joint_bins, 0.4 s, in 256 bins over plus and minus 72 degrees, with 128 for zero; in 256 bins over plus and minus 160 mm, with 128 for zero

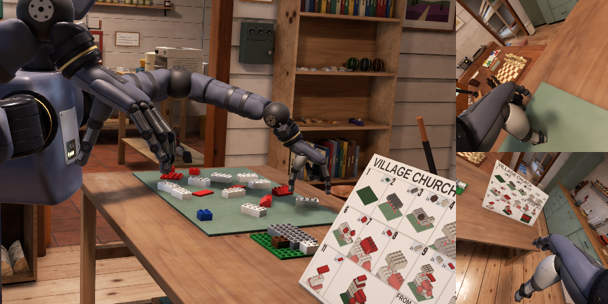R joints 101 105 -56 112 -81 95 -170, 330 -500 1108, 0 0 -100, 100 0 0, 96, tips 15 -12 123, 21 106 124, 4 106 125, -13 107 122, -28 104 102. L joints 102 47 -114 75 82 -45 35, 692 322 878, 0 0 -100, -100 2 0, 58, tips 15 3 124, 15 -97 126, 7 -44 74, -10 -40 66, -21 -39 60. Torso joints 595. Base. Camera 485 -1348 1295, -1 98 -19, 100 2 5

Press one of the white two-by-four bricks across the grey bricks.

128 128 128 128 128 128 128 255 128 128 128 128 128 128 128 128 128 128 128 128 128 128 128 117 134 139 110 150 131 84 156 128 128 128 128 128 128 128 128 128 128 128 128 128 128 128 128 128 128 128
